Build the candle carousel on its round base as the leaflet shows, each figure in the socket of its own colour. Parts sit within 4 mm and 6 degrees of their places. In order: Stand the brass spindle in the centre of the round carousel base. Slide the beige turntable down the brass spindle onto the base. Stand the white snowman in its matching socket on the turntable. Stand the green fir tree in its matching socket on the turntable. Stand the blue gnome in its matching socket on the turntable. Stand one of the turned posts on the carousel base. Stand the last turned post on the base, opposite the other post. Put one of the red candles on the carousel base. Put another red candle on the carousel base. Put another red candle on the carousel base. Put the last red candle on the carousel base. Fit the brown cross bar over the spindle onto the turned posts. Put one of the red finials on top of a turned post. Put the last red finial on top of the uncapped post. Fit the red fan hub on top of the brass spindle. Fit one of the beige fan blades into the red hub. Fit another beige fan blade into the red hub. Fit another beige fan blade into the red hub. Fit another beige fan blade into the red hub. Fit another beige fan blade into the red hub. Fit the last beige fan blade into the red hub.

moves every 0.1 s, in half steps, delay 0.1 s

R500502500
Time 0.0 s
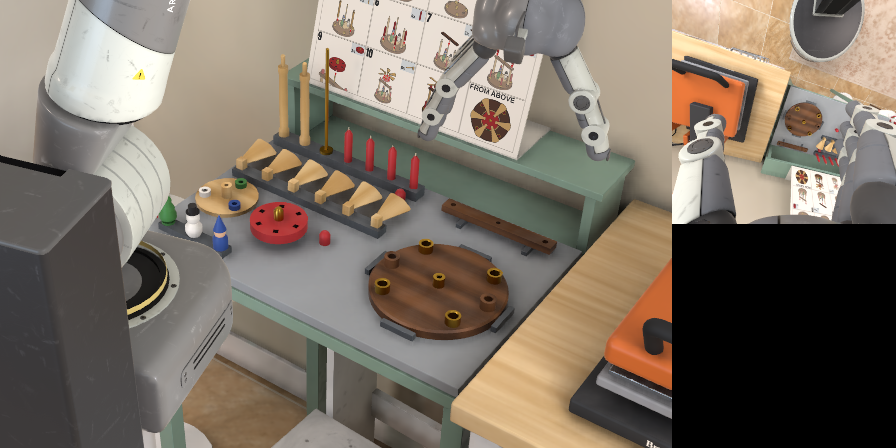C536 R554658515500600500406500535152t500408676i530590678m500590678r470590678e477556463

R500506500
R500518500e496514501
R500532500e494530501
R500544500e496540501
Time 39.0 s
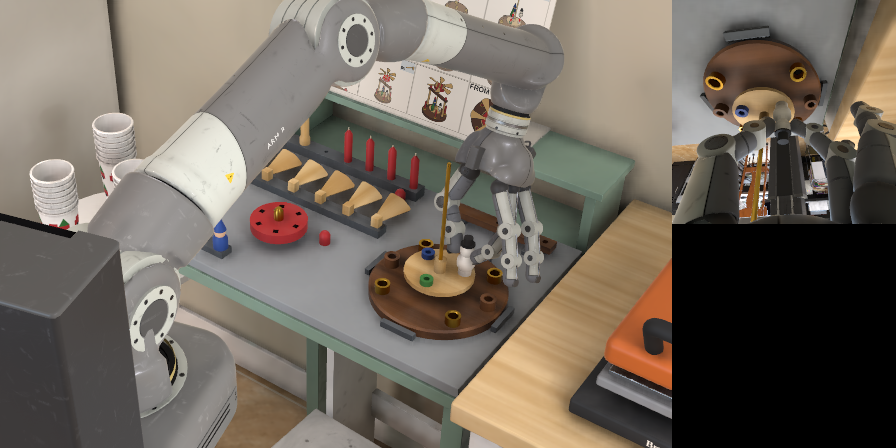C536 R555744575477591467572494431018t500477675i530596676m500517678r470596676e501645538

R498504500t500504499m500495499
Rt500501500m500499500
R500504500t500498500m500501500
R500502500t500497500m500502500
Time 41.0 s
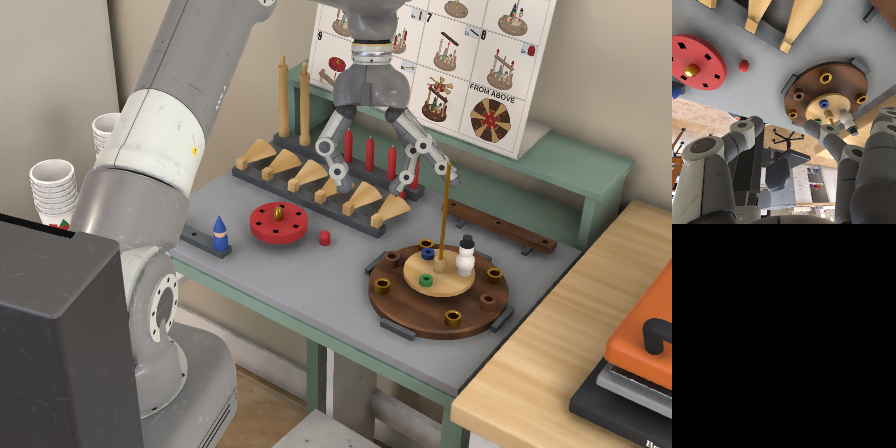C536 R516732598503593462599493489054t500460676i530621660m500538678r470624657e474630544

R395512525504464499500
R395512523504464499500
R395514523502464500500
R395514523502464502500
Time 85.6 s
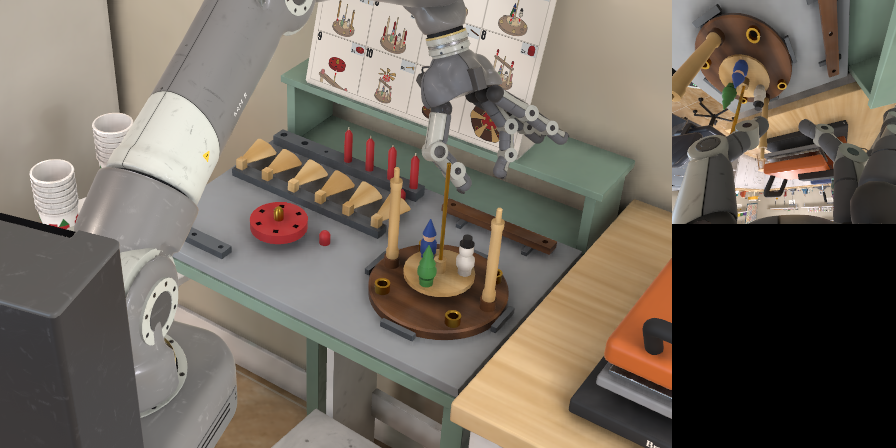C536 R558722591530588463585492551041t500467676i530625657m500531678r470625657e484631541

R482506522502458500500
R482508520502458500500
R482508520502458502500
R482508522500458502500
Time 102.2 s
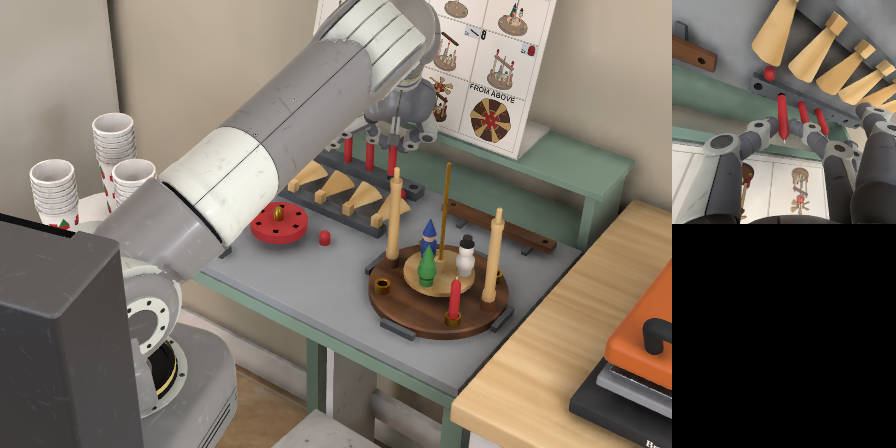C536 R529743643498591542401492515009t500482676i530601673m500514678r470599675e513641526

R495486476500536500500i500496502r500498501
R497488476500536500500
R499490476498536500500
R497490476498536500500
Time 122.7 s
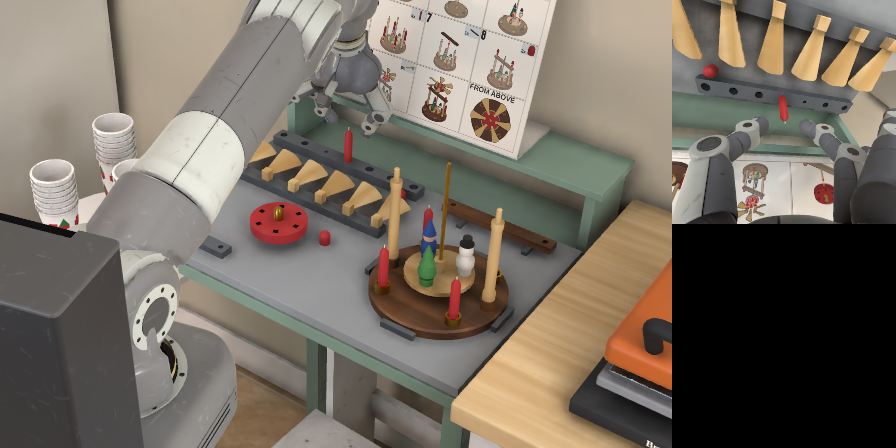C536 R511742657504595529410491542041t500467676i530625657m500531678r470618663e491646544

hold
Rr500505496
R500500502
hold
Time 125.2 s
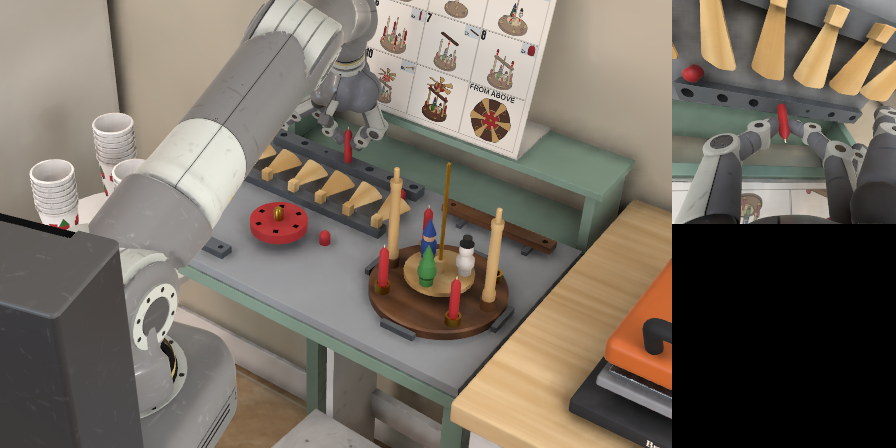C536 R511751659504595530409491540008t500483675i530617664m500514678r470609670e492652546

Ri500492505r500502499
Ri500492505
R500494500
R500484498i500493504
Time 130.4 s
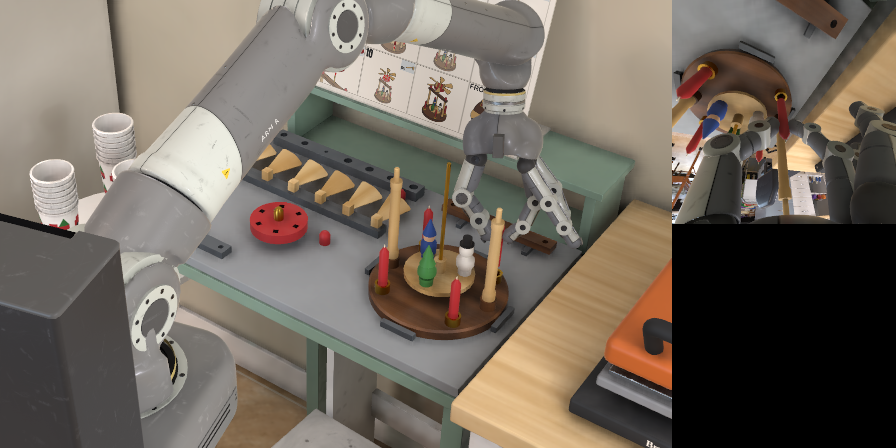C536 R566740580503595468597490478008t500483675i530594676m500514678r470608670e498640538

hold
R500502500
hold
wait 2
R500506500502500500500
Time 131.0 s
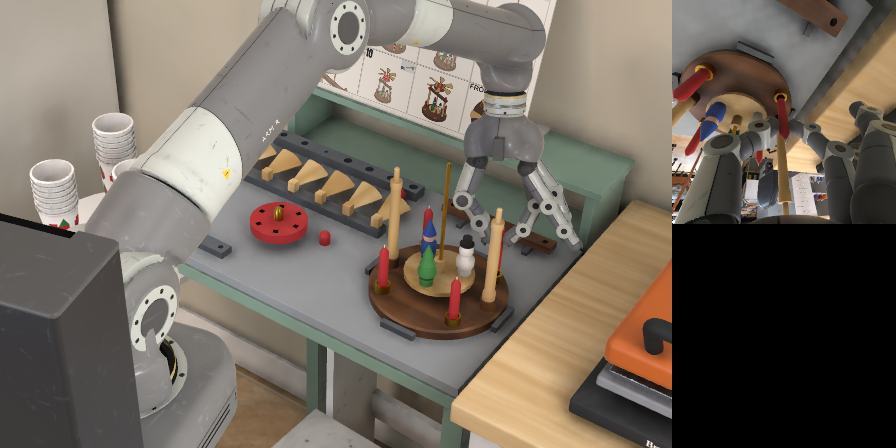C536 R566741580502595468597490476008t500483675i530594676m500514678r470608670e498641538

R500510500
R498512498502500500500
R498514500
R500516500
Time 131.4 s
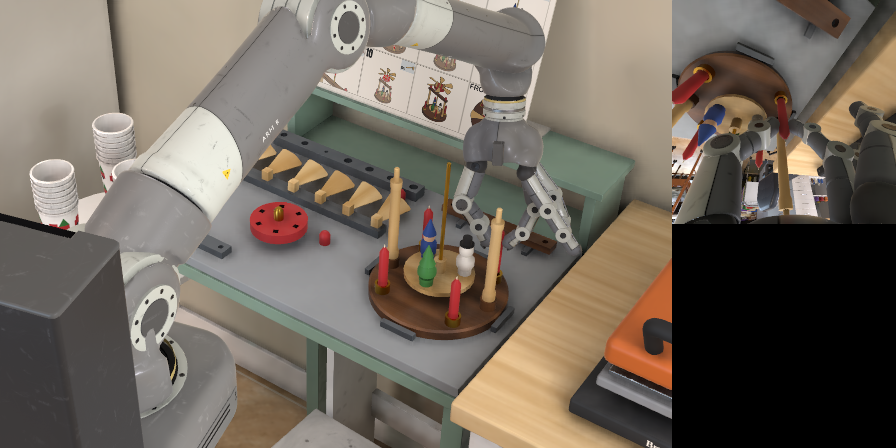C536 R566743580502595469597490476008t500483675i530594676m500514678r470608670e498640538

R500516500
R500516500
R500516500
hold
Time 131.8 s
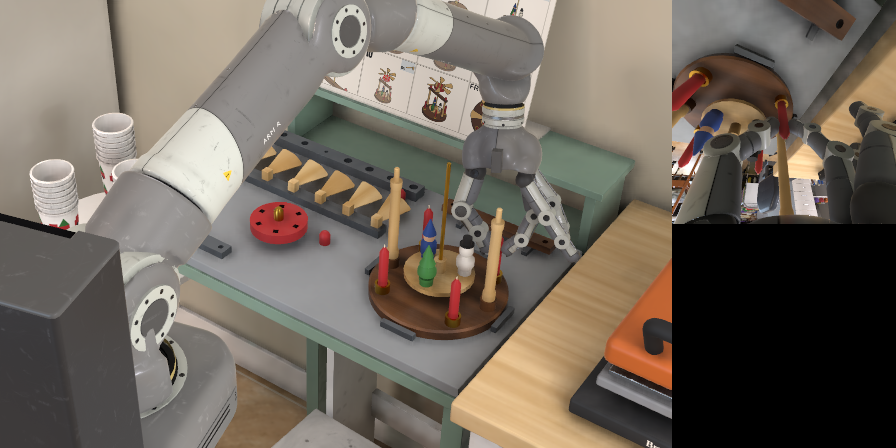C536 R566746580502595469597490476008t500483675i530594676m500514678r470608670e499642538

hold
hold
hold
R500504500t500505498m500491497
Rt500502499m500497499
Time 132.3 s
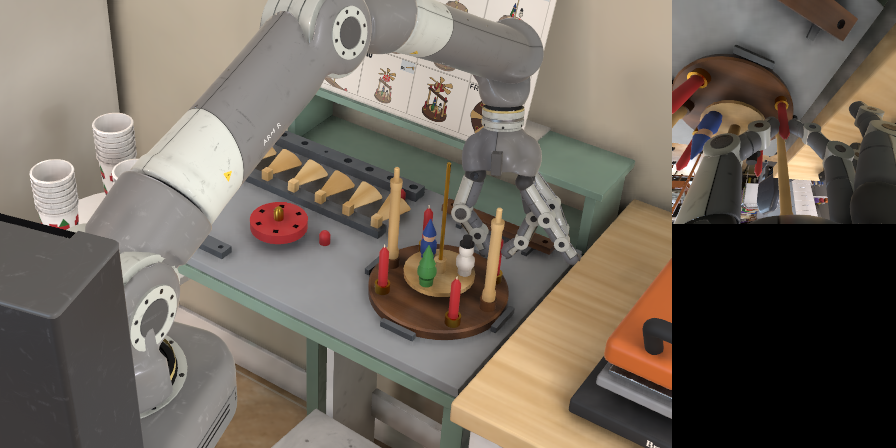C536 R566747580502595469597490476008t500483675i530594676m500514678r470608670e499642538

R500504500t500499500m500501500
Rt500498500m500502500
R500498500t500497500m500503500
R500488500t500495500m500504500
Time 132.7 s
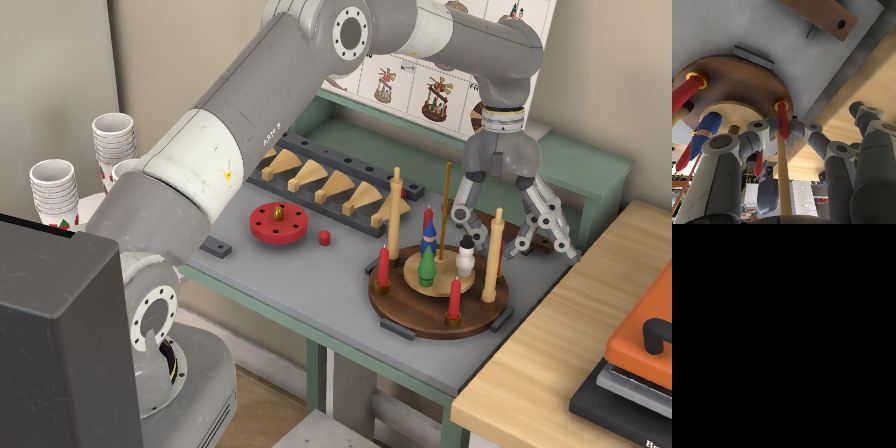C536 R566747580502595469597490476012t500481675i530594676m500517678r470608670e499643538

R498472500t500494500i500514493m500506500r500508494e498478490
R499460504t500496500i500517491r500511491e498476488
R498450513i500521488r500509493
R496446519i500515490m500501500
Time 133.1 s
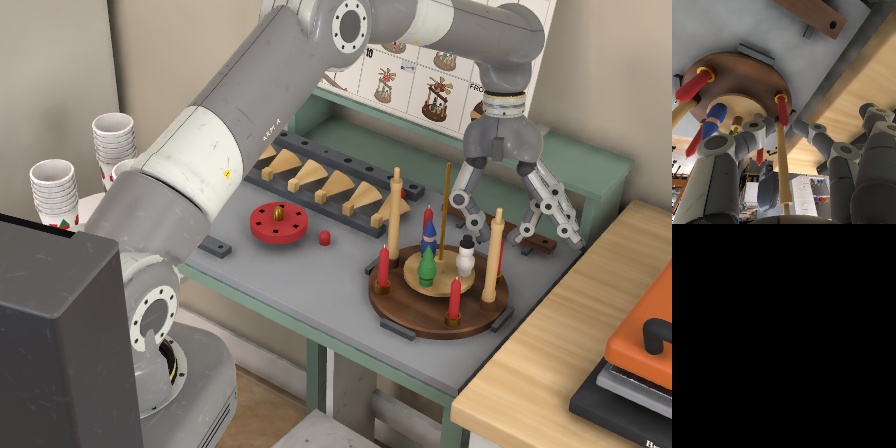C536 R566740580503595469597490476023t500476676i530607669m500522678r470613667e499639537

R494452522i500512491
R498460519i500509493r500505496
R498474513r500505496
R498486509r500505496
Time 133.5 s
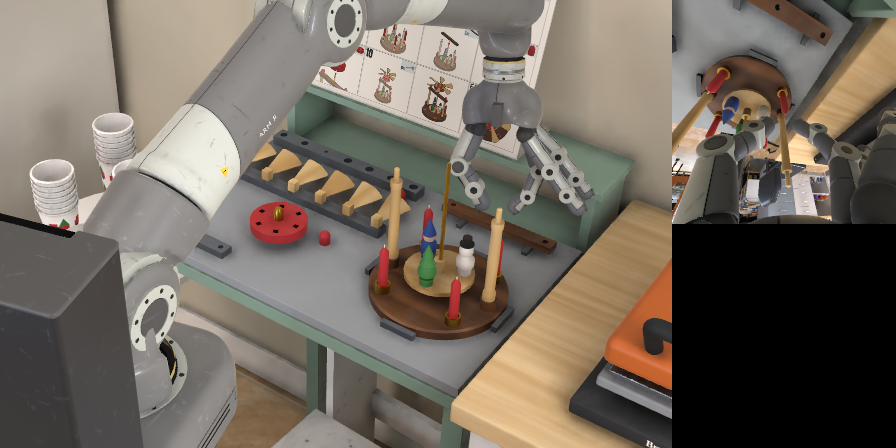C536 R565729585503595469597490476024t500475676i530623658m500523678r470615665e498638537

Rr500505496
Rr500505496
R500502500r500505496
Rr500505495
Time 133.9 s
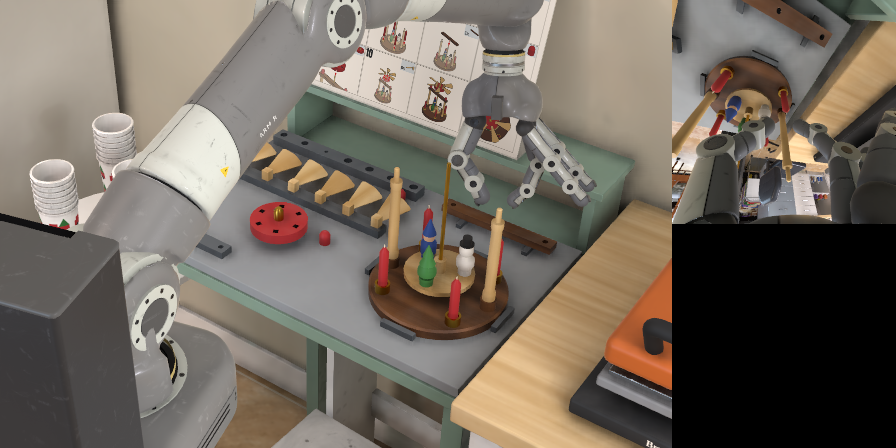C536 R565728585503595469597490476024t500475676i530625657m500523678r470620661e497638537

Rt500499501r500503497
Rt500490504i500495504m500510503r500498502
Rt500471507i500487510m500531506r500486510
Rt500447504i500476516m500544504r500476516
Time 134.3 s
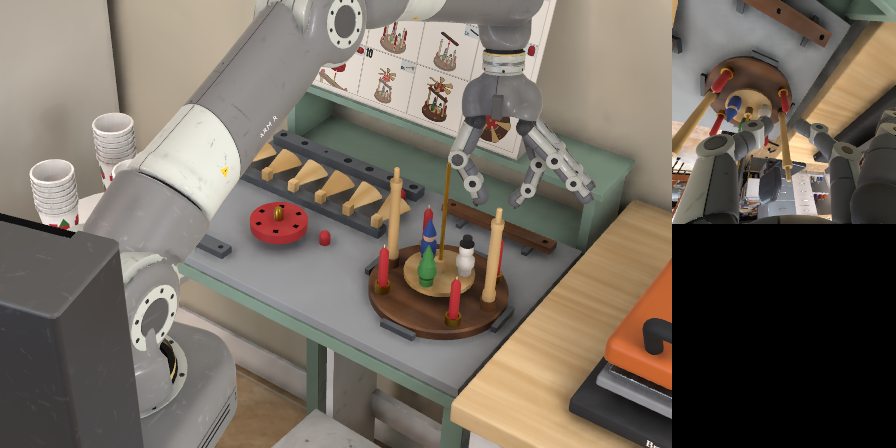C536 R565728586502595469597490476034t500471678i530621660m500528680r470622659e497638537

Rt500442497i500475515m500555497r500476515
Rt500459494i500479511m500540494r500480510
Rm500524495r500488506
Rt500488496m500509497r500493503
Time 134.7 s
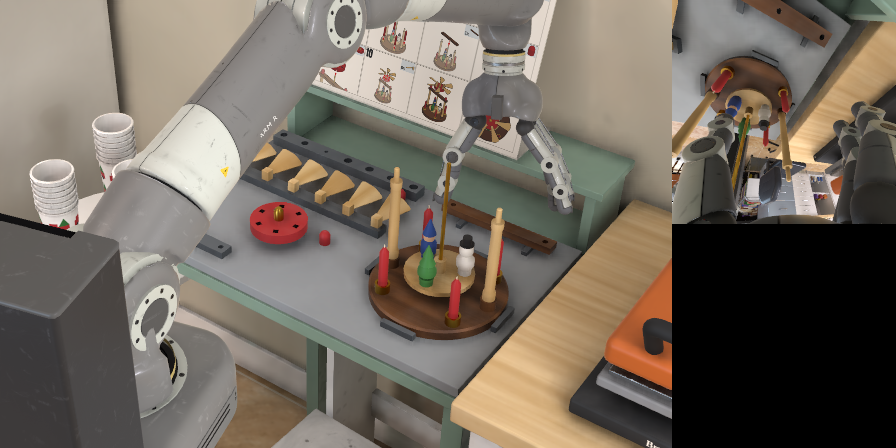C536 R565728586502595469597490476147t500415679i530594676m500585680r470595676e497638537

hold
Rt500501498i500495500m500497499r500495500
R500498500500498500500t500512499i500487500m500488499r500488500
R500496502502494500500i500488500m500488500r500488500
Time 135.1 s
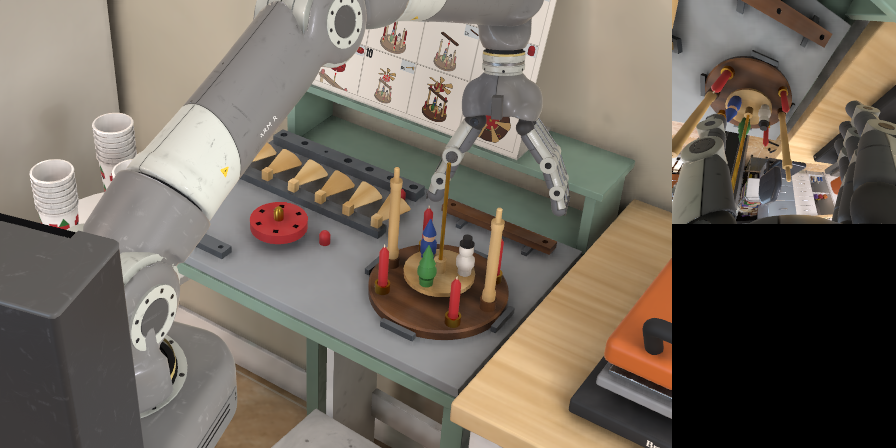C536 R565728586502595469597490476152t500408676i530590678m500589678r470589678e497638537

R501496506504488499500t500510499i500488500m500489500r500489500
R502498508506482499500t500508500i500488500m500488500r500489500
R500500512506474499500t500507500i500488500m500488500r500489500
R501502514508470500500t500506500i500488500m500488500r500489500
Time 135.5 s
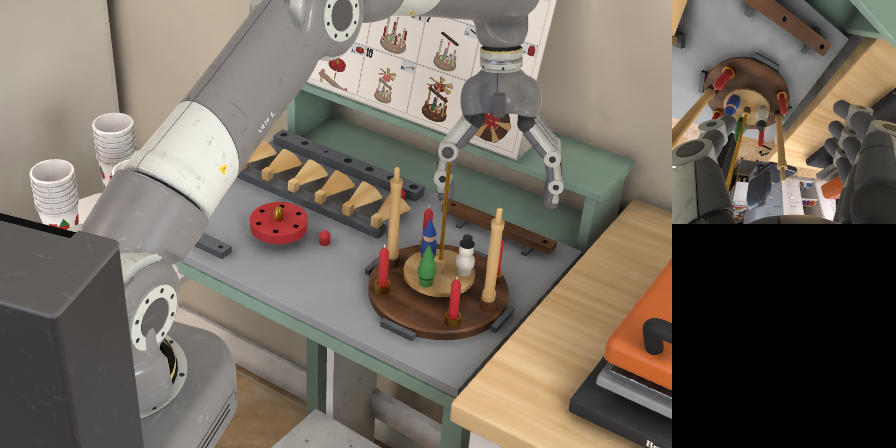C536 R565727587506596473599490487125t500423676i530571678m500571678r470572678e497636536

R501504516510468500500t500507500i500488500m500488500r500489500
R505504513510466500500t500507500i500488500m500488500r500489500
R505502513509466502500t500509500i500488500m500488500r500489500
R504504511509466502500t500509500i500490500m500490500r500489500
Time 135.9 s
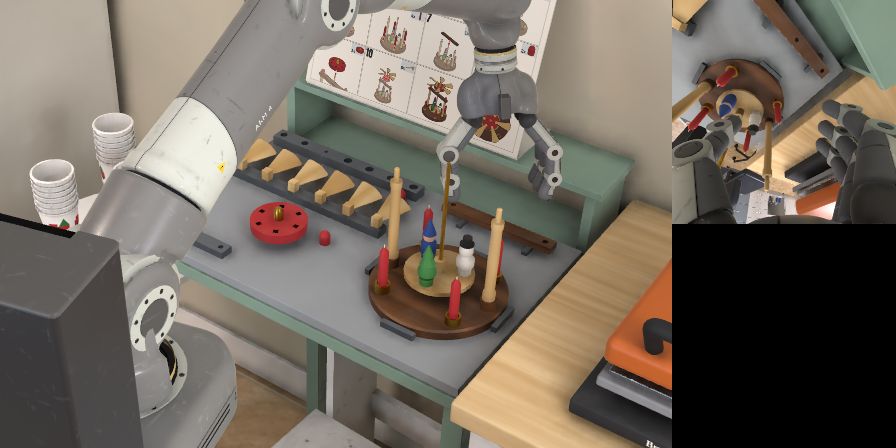C536 R566727590511597480599491509106t500429676i530558678m500558678r470560678e495631534

R503506514509466502500t500510500i500495500m500495500r500495500
R501504514509466504500t500511500i500496500m500496500r500495500
R499508516509466504500t500511500i500498500m500498500
R500512518509468504500t500499500i500499500m500499500r500499500
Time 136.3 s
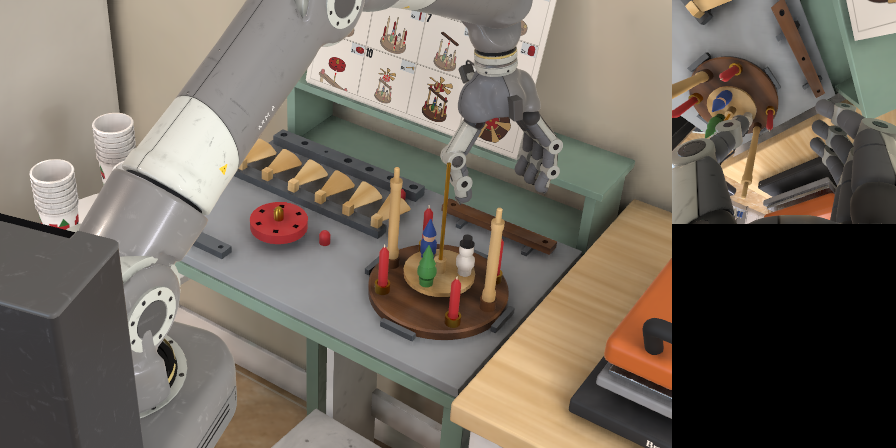C536 R566728594512599491592492537084t500441676i530549678m500549678r470551678e497627531

R499514515509468504500t500501500i500497500m500497500r500498500
R502514510509466504500t500502499i500499500m500499500
R506514501509466506500
R509518494507468507500t500504500m500501500
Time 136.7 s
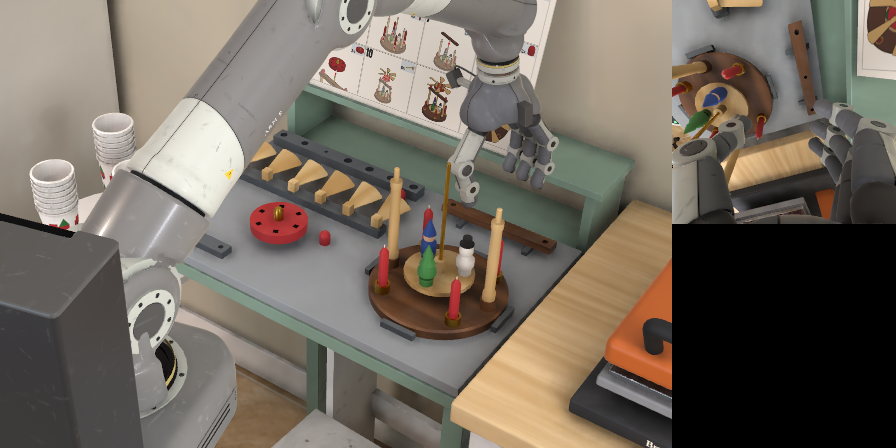C536 R567731597510599500580492560080t500444676i530547678m500547678r470549678e500627527

R507526496505472505500t500501500
R497534507505476505500t500503500i500499500m500499500r500498500
R486544523505480503500t500503500i500501500m500501500r500499500
R478554535502484502500i500499500m500499500r500499500
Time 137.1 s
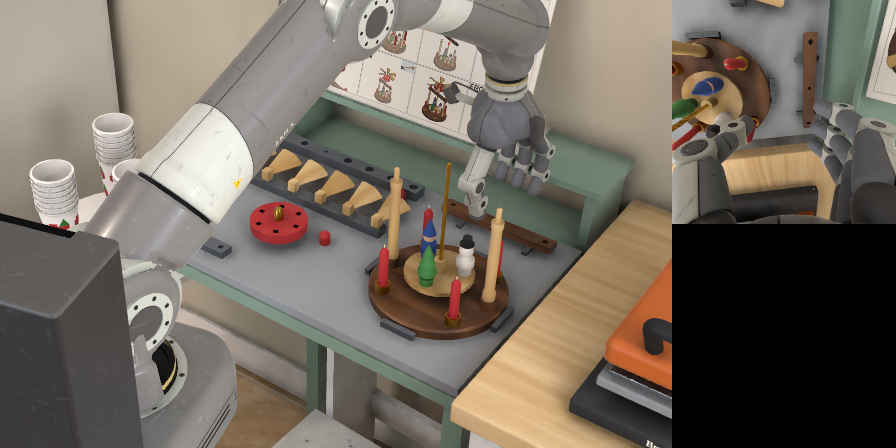C536 R567735597506600505567493574078t500446676i530547678m500548678r470548678e505628524

R469562551500488500500t500502500i500501500m500501500r500501500
R466564556500492500500
R469558549500494500500
R477546537502496500500
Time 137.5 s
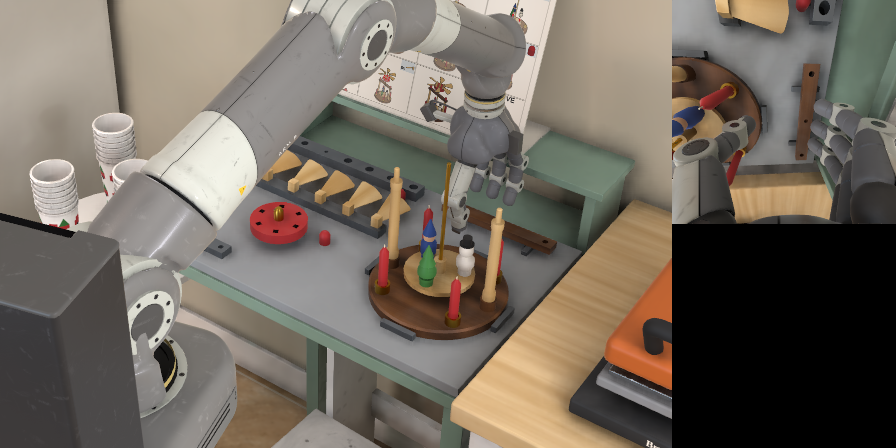C536 R560750609504600506559493580076t500449676i530548678m500548678r470548678e506638531

R485532526
R493520516
hold
R500506502
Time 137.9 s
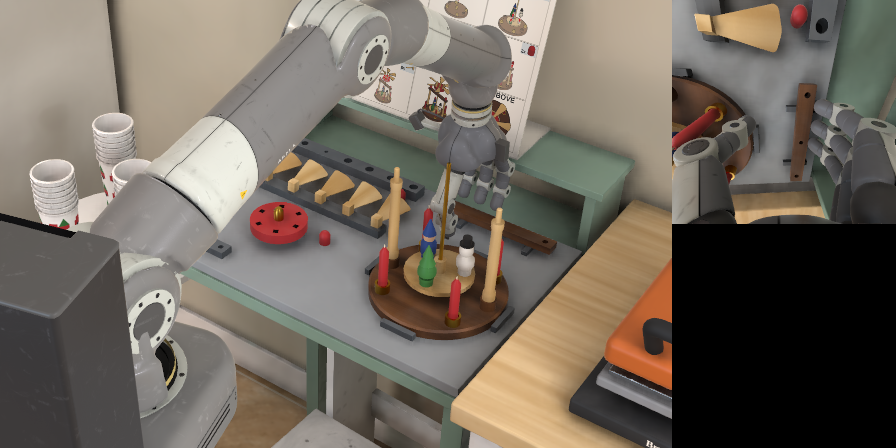C536 R557755614504600506558493581076t500449676i530548678m500548678r470548678e505645535

R500502500
hold
hold
R500502500
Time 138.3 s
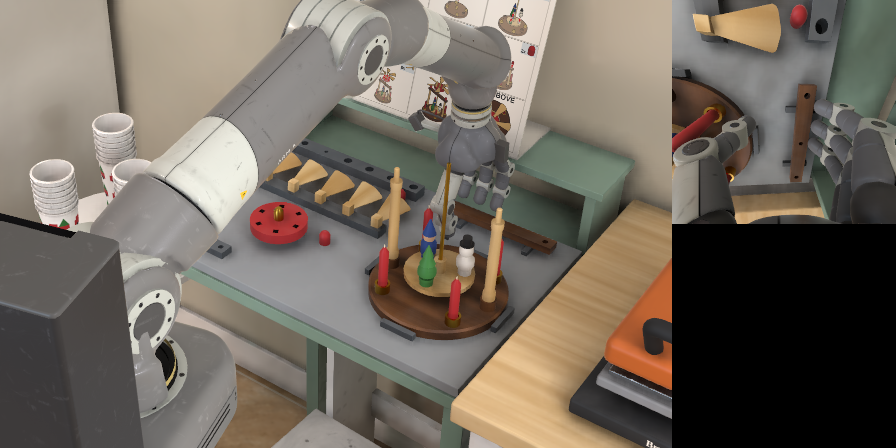C536 R557756614504600507558492581076t500449676i530548678m500548678r470548678e505645535

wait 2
R505514505
R508526511
R511528512
R511524514
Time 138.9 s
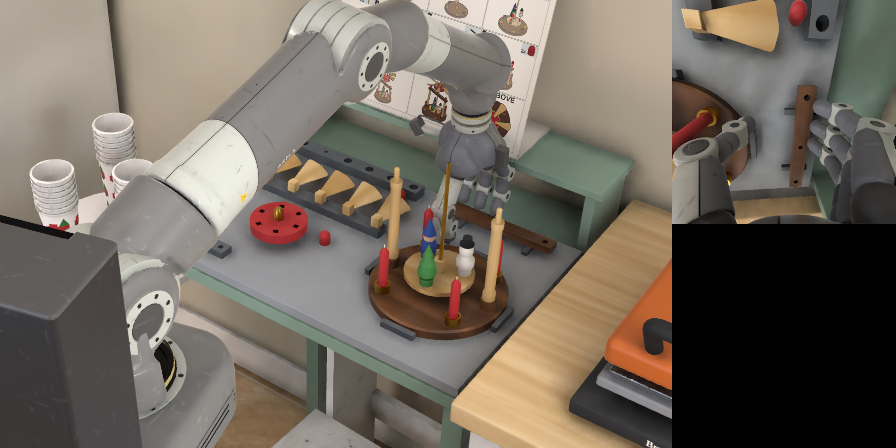C536 R558759614505600508558491581074t500449676i530546678m500547678r470547678e505647536

R509516513496500501500
Ri500503500
R503504505t500501500
Ri500504499m500503499
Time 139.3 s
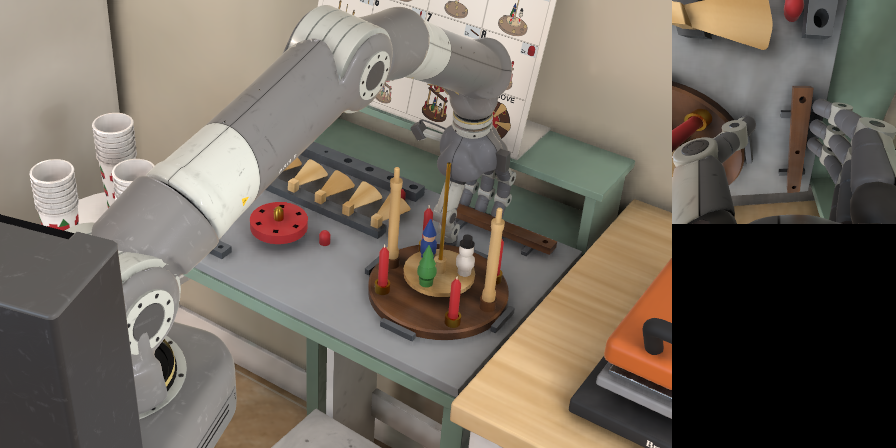C536 R559761615504600507558492581074t500449676i530546678m500547678r470547678e506651537

Rt500505501i500497500m500496500r500496500
Rt500505500i500495500m500495500r500495500
Ri500495500m500495500
Rt500505500i500495500m500495500r500495500
Rt500505500i500495500m500495500r500495500
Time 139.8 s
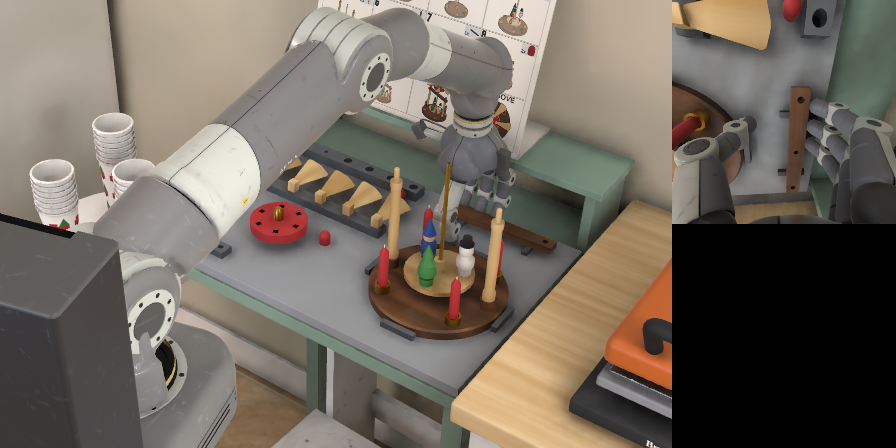C536 R559761616504600506558492581068t500450676i530541678m500542678r470543678e506652537

Rt500505500i500495500m500495500r500494500
Rt500505500i500495500m500495500r500494500
Rt500505500i500495500m500495500r500494500
Rt500505500i500495500m500495500r500494500
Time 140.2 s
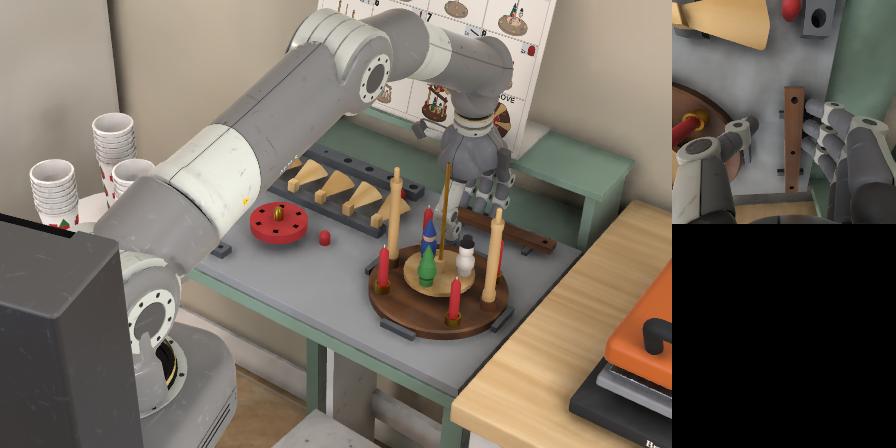C536 R559761616504600506558493581059t500454676i530536678m500536678r470536679e506652538

Rt500505500i500495500m500495500r500494500
Rt500505500i500495500m500495500r500494500
Rt500505500i500495500m500495500r500494500
Rt500505500i500495500m500495500r500494500
